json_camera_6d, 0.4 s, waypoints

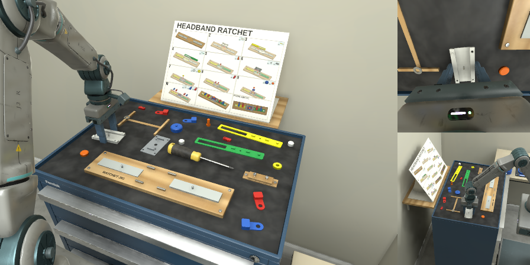R -288 5 916, 1 82 57, -31 54 -78, 51. Base. Camera 538, 0 -82 -57
{"arm": {"position": [-0.288, 0.005, 0.916], "rotation": [0.951, 0.170, -0.258, -0.309, 0.542, -0.781], "gripper": 0.051}, "base": [0.000, 0.000, 0.000]}

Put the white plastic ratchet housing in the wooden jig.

{"arm": {"position": [-0.281, -0.009, 0.897], "rotation": [0.948, 0.175, -0.265, -0.318, 0.540, -0.779], "gripper": 0.041}, "base": [0.000, 0.000, 0.000]}
